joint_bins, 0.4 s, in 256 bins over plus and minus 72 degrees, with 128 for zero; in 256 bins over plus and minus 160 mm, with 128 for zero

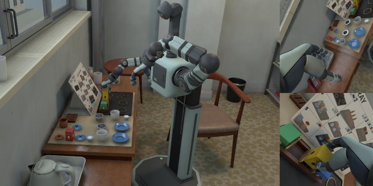R joints 116 136 56 118 45 28 -92, 255 -534 742, 0 1 -100, 87 -49 0, 39, tips 13 13 104, 20 64 105, 5 64 105, -8 36 47. L joints 157 53 74 126 67 -42 -51, 333 157 1108, -12 13 -98, -64 75 18, 70, tips 13 2 105, 17 -81 105, 3 -81 105, -11 -81 102. Torso joints 663. Base. Camera 1013 1326 1678, -45 -79 -42, -88 48 4

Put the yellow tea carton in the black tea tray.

125 126 121 124 116 127 125 75 128 128 128 128 128 128 128 128 128 128 128 128 128 128 128 128 128 128 128 223 128 128 128 128 128 128 128 128 128 128 128 128 128 128 128 128
